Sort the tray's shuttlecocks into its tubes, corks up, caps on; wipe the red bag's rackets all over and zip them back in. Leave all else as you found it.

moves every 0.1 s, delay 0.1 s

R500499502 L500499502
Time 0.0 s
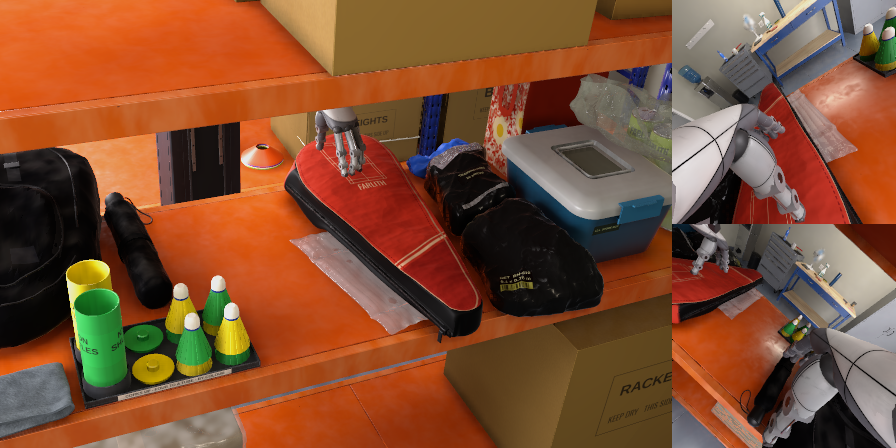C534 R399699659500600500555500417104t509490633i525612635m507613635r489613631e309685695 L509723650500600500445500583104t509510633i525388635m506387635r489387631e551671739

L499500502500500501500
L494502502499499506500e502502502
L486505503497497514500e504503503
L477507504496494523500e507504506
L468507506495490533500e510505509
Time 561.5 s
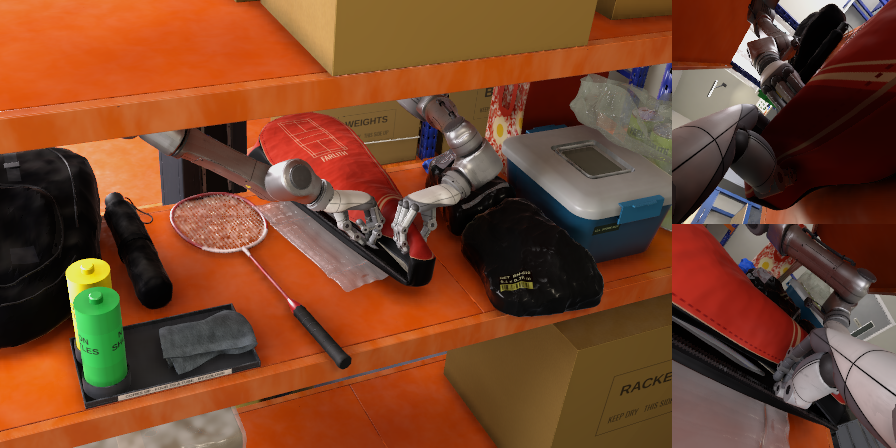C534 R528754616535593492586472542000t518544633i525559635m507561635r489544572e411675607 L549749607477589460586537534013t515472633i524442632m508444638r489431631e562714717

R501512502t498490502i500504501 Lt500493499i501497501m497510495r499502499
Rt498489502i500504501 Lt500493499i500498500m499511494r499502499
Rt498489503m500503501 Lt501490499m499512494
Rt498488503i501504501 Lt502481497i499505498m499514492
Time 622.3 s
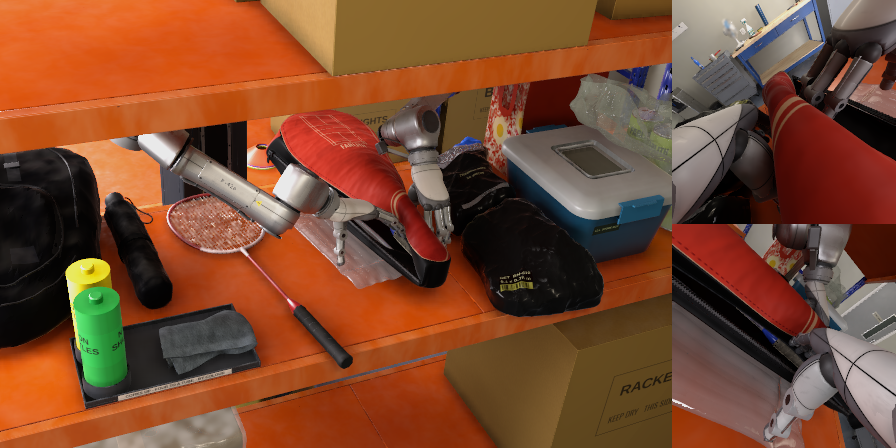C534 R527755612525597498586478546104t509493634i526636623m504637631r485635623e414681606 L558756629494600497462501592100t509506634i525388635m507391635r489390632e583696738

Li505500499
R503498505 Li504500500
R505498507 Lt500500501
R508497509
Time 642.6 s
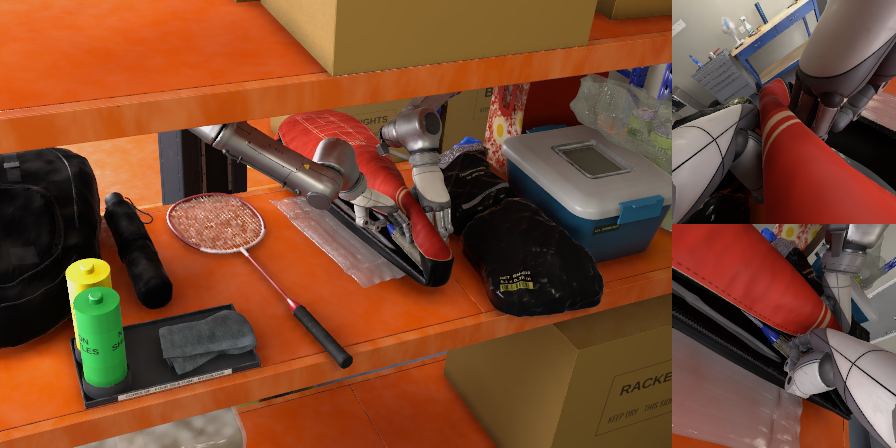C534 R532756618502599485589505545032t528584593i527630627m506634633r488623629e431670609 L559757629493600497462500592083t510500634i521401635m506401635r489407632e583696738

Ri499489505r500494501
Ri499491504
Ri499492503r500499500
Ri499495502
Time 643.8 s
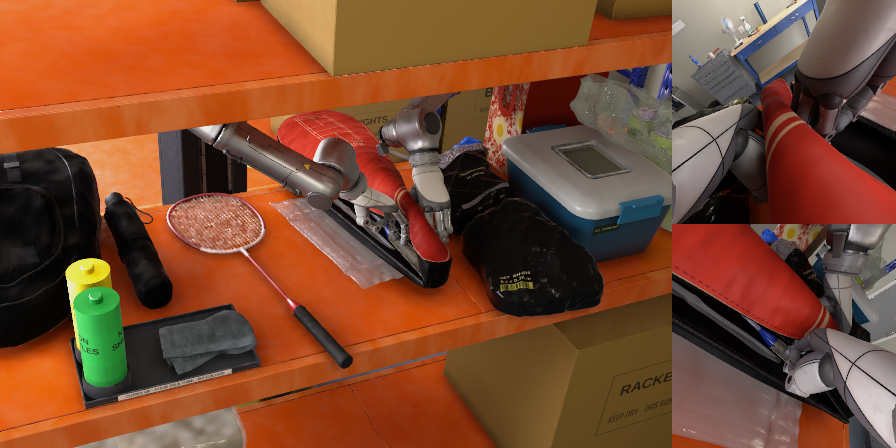C534 R532756618502599485589505546023t528583594i525615634m506630635r489615631e431670609 L559757629493600498462500592083t510500634i521401635m506401635r489407632e583696738

Rt500500499i500508496r498511496
Ri500508496
Ri500511494
Ri500514493r499505497
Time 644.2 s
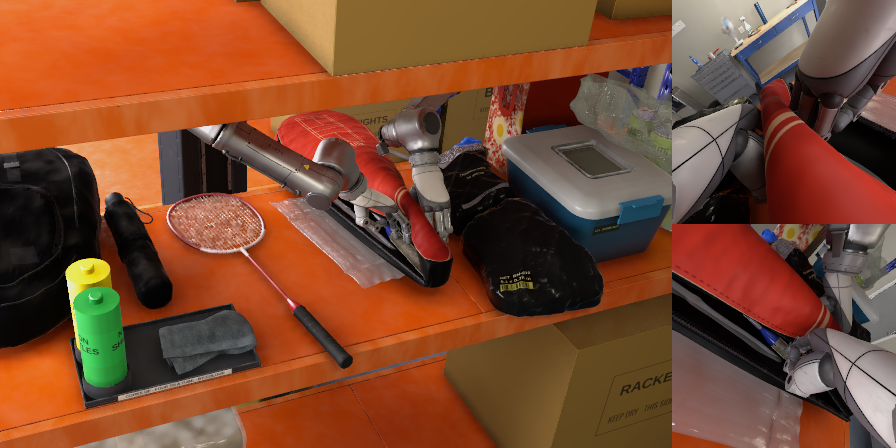C534 R532756618502599485589505546026t528583593i525619632m506632633r487627627e431670609 L558757629493600498462500592083t510501634i521401636m506401635r489407632e583696738

Ri500518491
Ri501517490
Ri501504497
Ri501499500
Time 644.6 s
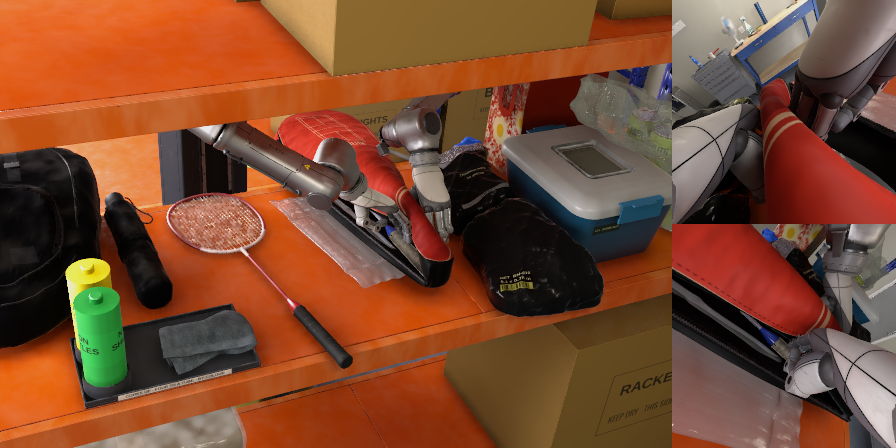C534 R532756618502599485589505546034t528583593i525634624m506633633r487627627e431670609 L559757629493600498462500592083t510501634i521401636m506401635r489407632e583696738

hold
hold
hold
Rm501489503
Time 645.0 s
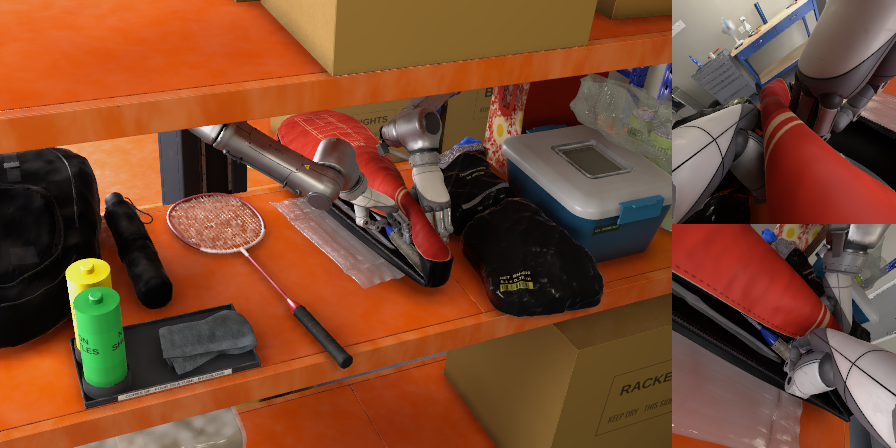C534 R532756618502599485589505545031t528583593i525629627m506632633r487627627e431670609 L559757629493600497462500592083t510501634i521401636m506401635r489407632e583696738

Rm501488503
hold
hold
hold
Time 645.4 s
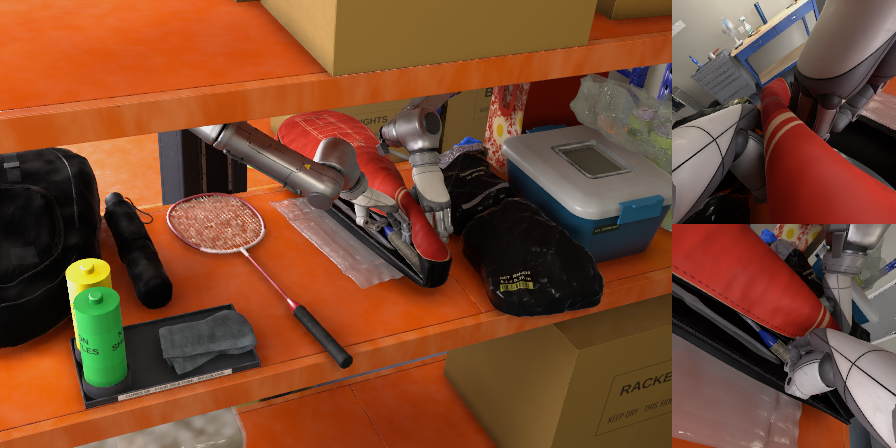C534 R532756618502599485589505546028t528583593i525628628m506627635r487625628e431670609 L559757629493600497462500592083t510500634i521401635m506401635r489407632e583696738

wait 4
R502502503
R502501503
hold
R502500503
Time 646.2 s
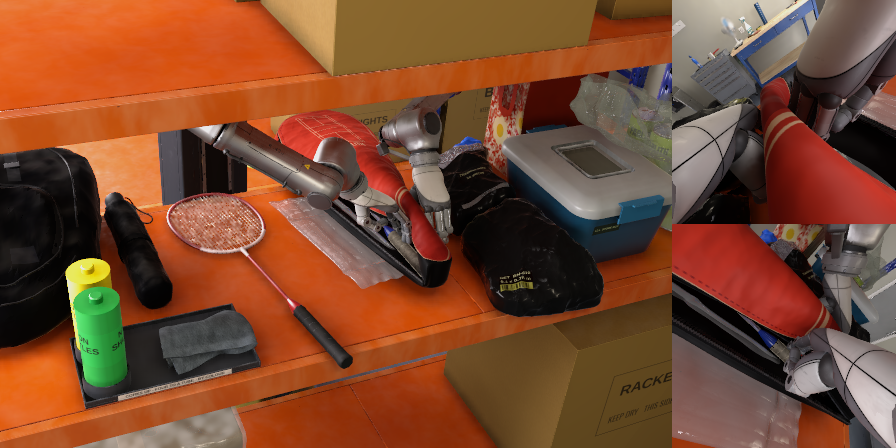C534 R532756618502599485589505546028t528583593i525628628m506626635r487625628e431670609 L559757629493600497462500592083t510500634i521401635m506401635r489407632e583696738

hold
R502500504
hold
hold
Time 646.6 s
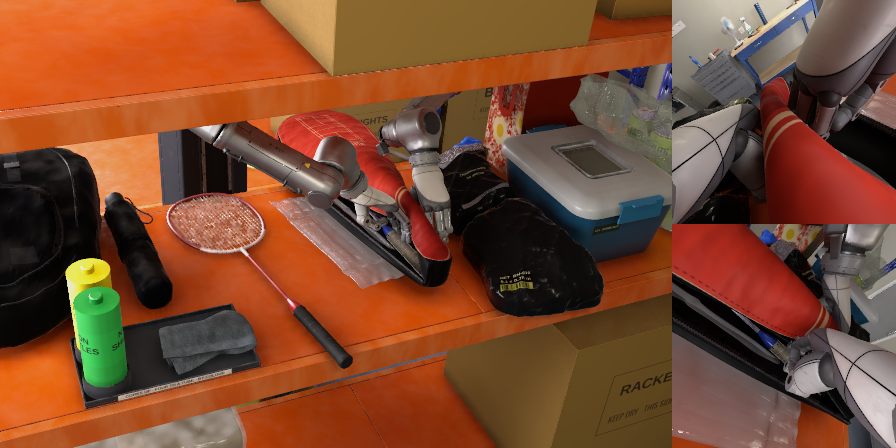C534 R532755618502599485589505546027t528583593i526628628m506625635r487625628e431670609 L558757629493600497462500592083t510500634i521401635m506401635r489407632e583696738

hold
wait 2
R500502502
R497504500
R495505499
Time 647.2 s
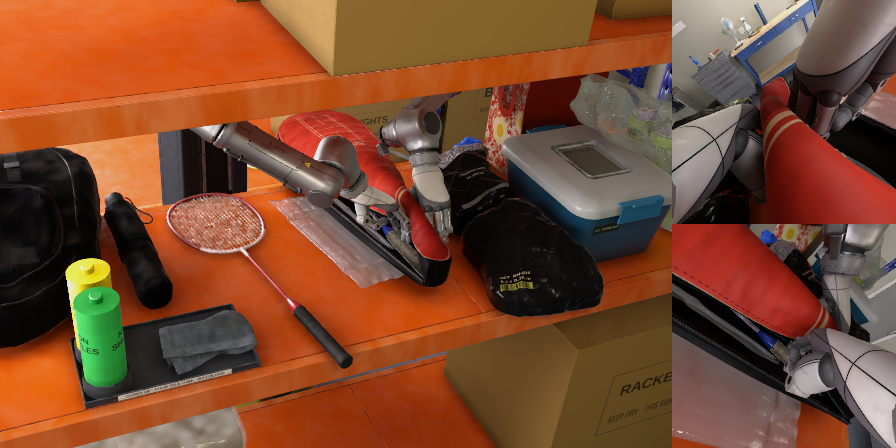C534 R532755618502599485589505546027t528583593i526628628m506625635r487625628e431670609 L559757629493600497462500592083t510500634i521401635m506401635r489407632e583696738

R494505498
R493504498 Lt500498500
R493504498
R493504497498500504500
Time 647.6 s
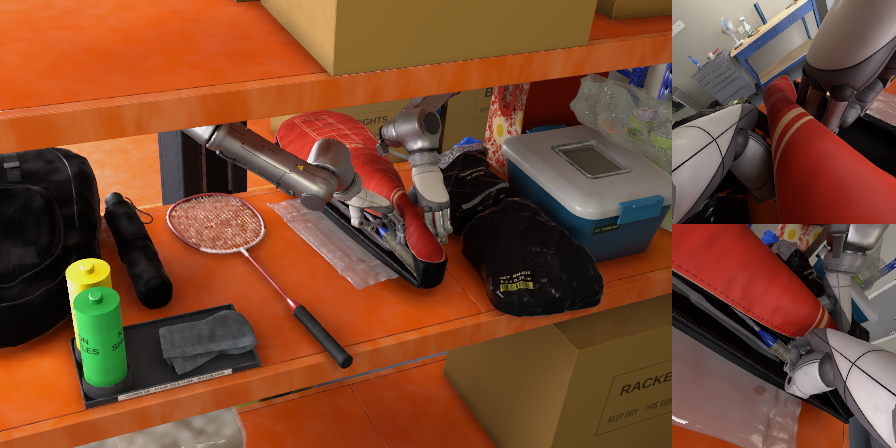C534 R529756616502599485589505546029t528583593i526629628m506627634r487625628e428670608 L558757629493600498462500593082t510500634i522400635m506401635r489407632e583696738

R492504497
R492504496
R493505497
R496505498
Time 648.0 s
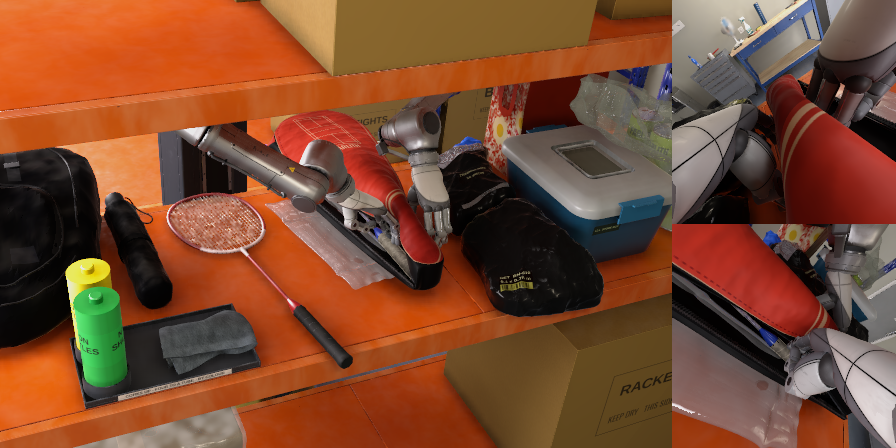C534 R526756615503599485589505546030t528583593i526629627m507629634r488627627e425671608 L558757629493600498462500593082t510499634i523400635m506401635r489407632e582696738

R498504499
hold
hold
hold
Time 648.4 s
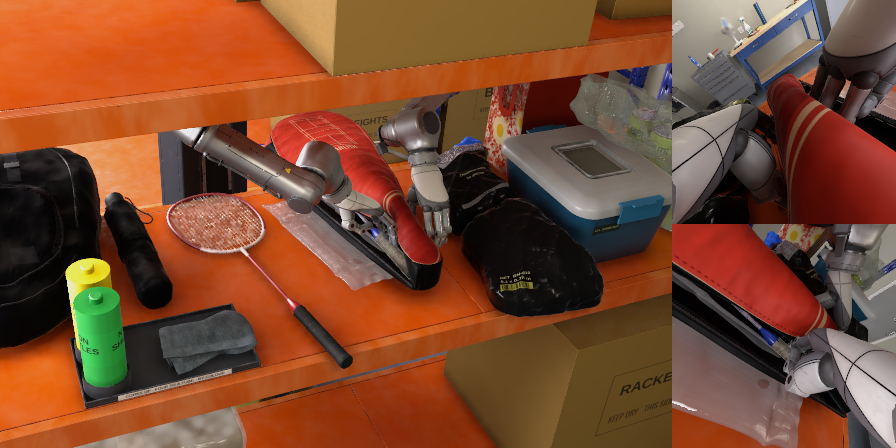C534 R524756614503599485588505546031t528583593i526629627m507631633r488627627e423671608 L558756629493600498462499593082t510499634i523401635m506401635r489407632e582696738

Rm500506498
Rm500509497
Rm500511495
hold
Ri501507495m501505497
